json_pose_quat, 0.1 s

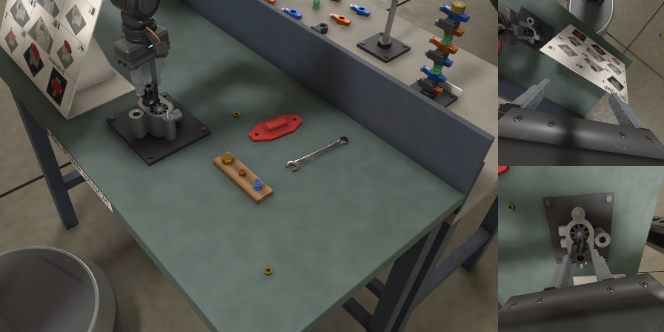R 382 -295 120, 1 0 -100, -98 17 -1, 38. L 457 -8 447, 0 0 -100, 0 100 0, 110. Base. Camera -300 -933 803, 61 34 -72, 50 -86 2
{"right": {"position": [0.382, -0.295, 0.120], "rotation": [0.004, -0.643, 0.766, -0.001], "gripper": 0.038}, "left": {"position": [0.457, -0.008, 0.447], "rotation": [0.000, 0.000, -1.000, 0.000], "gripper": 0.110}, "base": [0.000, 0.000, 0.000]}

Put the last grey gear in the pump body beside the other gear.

{"right": {"position": [0.383, -0.296, 0.114], "rotation": [0.004, -0.646, 0.763, -0.001], "gripper": 0.028}}
